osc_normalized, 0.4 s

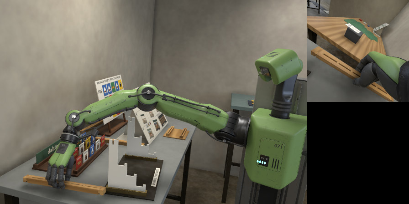R 520 -590 42, 0 2 -100, 96 28 0, 19, tips 14 31 125, 21 64 125, 4 66 126, -13 67 121. Base. Camera 1084 91 552, -83 -50 -23, -53 85 7

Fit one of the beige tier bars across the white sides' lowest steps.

[0.000, -0.001, 0.025, 0.000, 0.000, 0.000, 0.90, 0.000, 0.000, 0.000, 0.000, 0.000, 0.000, 0.000, 0.000, 0.000, 0.000, 0.000, 0.000, 0.000, 0.000, 0.000]
